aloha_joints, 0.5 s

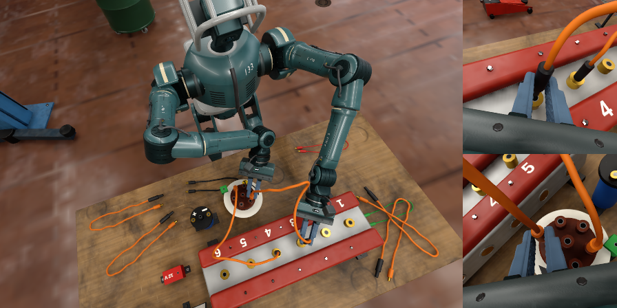R joints 112 11 -111 107 -109 95 -51, 484 -70 971, 57 -39 -72, -57 -82 -1, 14. L joints 118 11 -147 80 -20 -6 157, 678 33 967, 69 -49 -53, -58 -81 -1, 15. Torso joints 342. Base. Camera 662 -157 1711, -43 9 -90, 34 94 -7
[2.059, 0.190, -2.567, 1.392, -0.343, -0.097, 2.738, 0.14, 1.959, 0.191, -1.945, 1.869, -1.897, 1.656, -0.883, 0.12, 0.342, 0.000, 0.000, 0.000]

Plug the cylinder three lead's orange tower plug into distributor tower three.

[2.041, 0.193, -2.559, 1.387, -0.295, -0.102, 2.677, 0.00, 1.953, 0.192, -1.952, 1.867, -1.905, 1.651, -0.882, 0.00, 0.343, 0.000, 0.000, 0.000]
